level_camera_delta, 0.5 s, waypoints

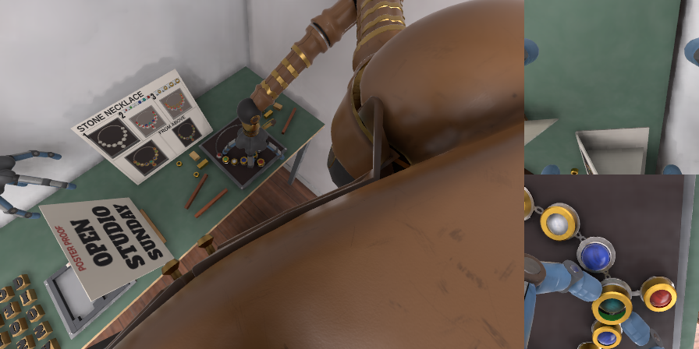R -38 774 432, 0 100 -1, -11 -1 -99, 34, tips 0 -27 163, 129 0 170, 0 27 163, -129 0 170. L -759 643 238, 15 98 14, -99 13 10, 190, tips 0 105 179, 105 0 179, 0 -105 179, -105 0 179. Base. Camera 811, 0 92 40, 100 0 0

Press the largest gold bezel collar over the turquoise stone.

R500508499500500500496t500501499i506500496m500498499r494500496 L500500500500500500499t500500500i500500501m500500501r500500501 B500500500
